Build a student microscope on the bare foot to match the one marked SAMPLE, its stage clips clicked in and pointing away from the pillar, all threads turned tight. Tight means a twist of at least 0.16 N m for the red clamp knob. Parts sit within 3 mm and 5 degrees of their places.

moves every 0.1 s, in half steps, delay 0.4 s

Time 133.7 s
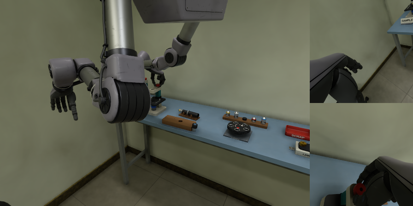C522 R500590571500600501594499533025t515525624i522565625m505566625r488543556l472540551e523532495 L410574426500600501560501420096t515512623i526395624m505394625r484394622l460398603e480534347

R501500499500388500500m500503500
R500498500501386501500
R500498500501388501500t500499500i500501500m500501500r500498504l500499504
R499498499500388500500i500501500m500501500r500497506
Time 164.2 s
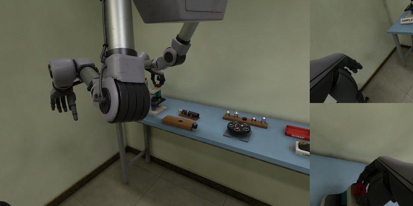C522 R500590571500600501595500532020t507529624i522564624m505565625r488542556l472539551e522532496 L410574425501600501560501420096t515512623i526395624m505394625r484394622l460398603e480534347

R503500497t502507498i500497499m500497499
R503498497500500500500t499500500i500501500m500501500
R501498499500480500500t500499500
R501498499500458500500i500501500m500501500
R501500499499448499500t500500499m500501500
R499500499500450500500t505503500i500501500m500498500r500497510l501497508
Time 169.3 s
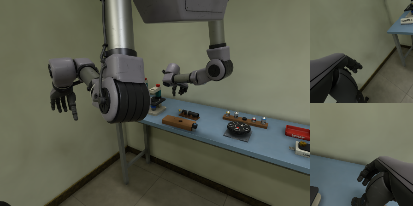C522 R534602545481595525579499561037t515521624i523573626m505573625r489540566l473538560e570541452 L410574425501600501560501420096t515512623i526395624m505394625r484394622l460398603e480534347

R526540481505492506500
R513524490
hold
hold
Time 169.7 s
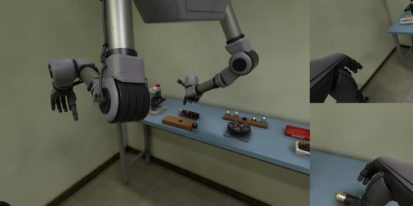C522 R548613534469590531569499573041t515519624i523574625m505575625r489540566l473538560e589533443 L410574425501600501560500420096t515512623i526395624m505394625r484394622l460398603e480534347

hold
hold
hold
R500520500499500501500
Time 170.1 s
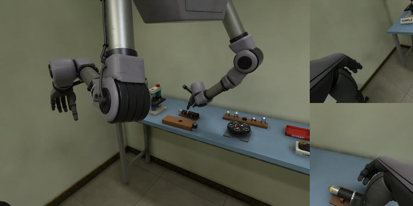C522 R552618531465588532566499575041t515519624i523574625m505575625r489540566l473538560e592532444 L410574425501600501560501420096t515512623i526395624m505394625r484394622l460398603e480534347

R500540500
R500544500
R500538500t500502500i500499500m500499500
R501528499t500503500
R500520500t500513498i500494499m500494498r500500498l500500498
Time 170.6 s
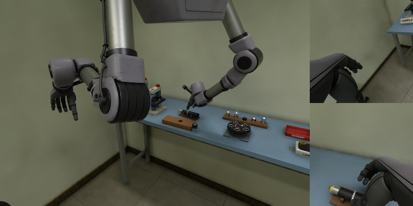C522 R552620531465588531566500575041t515519624i523574625m505575625r489540566l473538560e591532444 L410574425501600501560501420096t515512623i526395624m505394625r484394622l460398603e480534347

R500512500t500502500i500498500m500498500r500499500l500500499
Rt500507499i500496499m500496499r500500499
Rt500495501i500501500m500501501r500500501l500500501
Rt500498501i500500501m500500501
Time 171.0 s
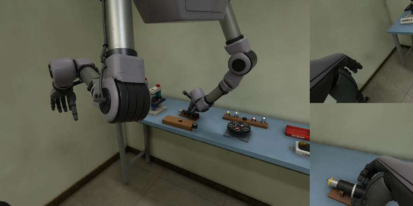C522 R552629531465588531566500575038t515521624i523574625m505574625r489540566l473538560e587535448 L410574425501600501560501420096t515512623i526395624m505394625r484394622l460398603e480534347

Rt500500501i500497501m500497501
Rt500506500i499493500m500493500
Rt500505500i499494500m500493500
Rt499500500i500500499m500495500
Rt500508498i500496499m500497499
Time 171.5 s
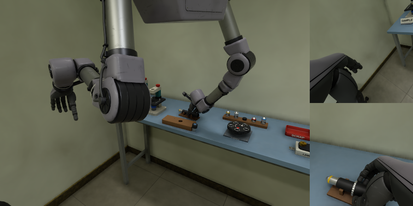C522 R552630531465588531566500575033t515524624i523571625m505571625r489540566l473538559e587535449 L410574425501600501560501420096t515512623i526395624m505394625r484394622l460398603e480534347

Rt502525491i499488496m500490495r500500497l500500498
Rt504539483i498480494m500483492
Rt505541481i498479493m500480490r500500497l500500497
Rm500479490r500500497
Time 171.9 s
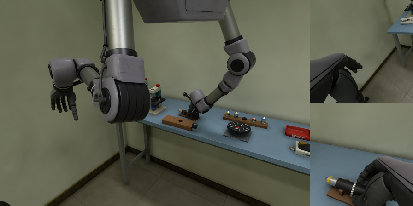C522 R552630531465588531566500575026t515526625i522568625m505566626r489540566l473538559e587535449 L410574425501600501560501420096t515512623i526395624m505394625r484394622l460398603e480534347

Rt506536484i498481494m500480491r500500497l500500498
Rt505529489i499485496m500484493l500500498
Rt505528489m500485493r500500497l500500498
R500498500499498499500i499486495l500500498
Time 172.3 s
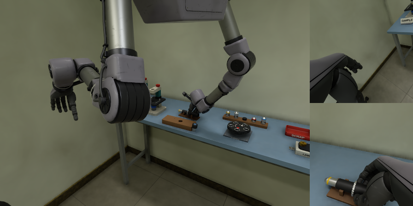C522 R552630531465588531566500575022t514529624i522566625m505566625r489540563l473538557e587535449 L410574425501600501560501420096t515512623i526395624m505394625r484394622l460398603e480534347

R501490501497492497500r500501497l500501498
R501480501495484494500t504527490l500501498
R501464501492474488500
R498450504492464486500t504529489r500501499l500501498
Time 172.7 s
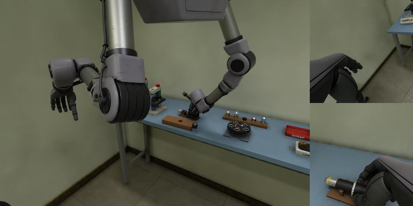C522 R552629531465588531566500575022t515529624i522566625m505566625r489540559l473538554e587535449 L410574425501600501560501420096t515512623i526395624m505394625r484394622l460398603e480534347

R497440506489456483500t504531488i499485495m500484493
R496438507489454480500t505535485i499483494m500482492r500501499
R488438508492450477500t505538482i498481493m500481490r500501499l500501499
R484444509494448476500t506540481i498480493m500480490
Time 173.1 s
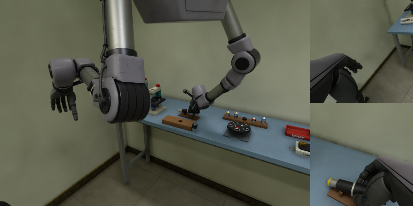C522 R552622531467592519551500586022t515528624i522566625m505566625r488541557l473539552e594532447 L410574425501600501560501420096t515512623i526395624m505394625r484394622l460398603e480534347

R480450508496450476500
R474452511499450476500
R470458512499450476500
R467464515502450476500
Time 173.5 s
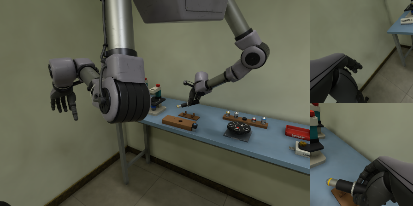C522 R551611532476597505522501598022t515529624i522565625m505566625r488543556l472540551e600528447 L410574425501600501560501420096t515512623i526395624m505394625r484394622l460398603e480533347

R464466514505450476500t505538482
R460470513506452478500
R459472514508452479500
R457472516511450479500t505537483i498481493m500481491
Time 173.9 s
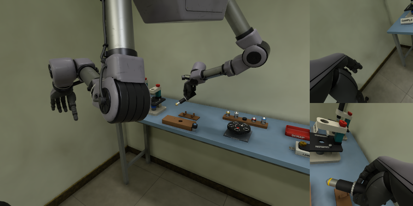C522 R546602534494600498484501599021t515529624i522565625m505566625r488543556l472540551e603527451 L410574425501600501560501420096t515512623i526395624m505394625r484394622l460398603e480534347

R459474514513452479500
R460474513515450481500
R459474511516450485500
R460474513517452486500
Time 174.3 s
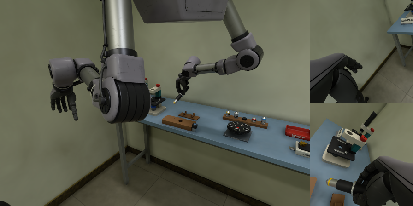C522 R537595537511599504450502586021t515529624i522565625m505566625r488543556l472540551e598531454 L410574425500600501560501420096t515512623i526395624m505394625r484394622l460398603e480534347

R460472513520452486500
R461474512520450486500
R463474513520452489500
R463474513523452492500
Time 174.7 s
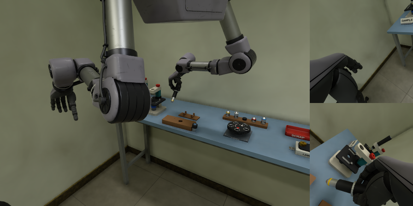C522 R529589541519596522422502563022t515529624i522565625m505566625r488543556l472540551e591534455 L410574425501600501560501420096t515512623i526395624m505394625r484394622l460398603e480534347

R466474513523452495500
R466476513524452496500
R467476515524452499500
R466476513523450501500
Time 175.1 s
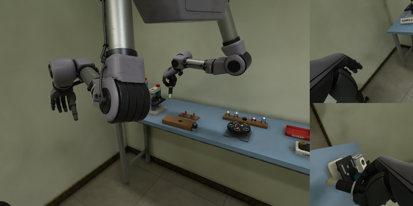C522 R519583545515588546404502526022t515529624i522565625m505566625r488543556l472540551e586537456 L410574425501600501560501420096t515512623i526395624m505394625r484394622l460398603e480534347

R467474515524450502500
R466474516524450505500
R467476517521452508500
R468476519521452511500
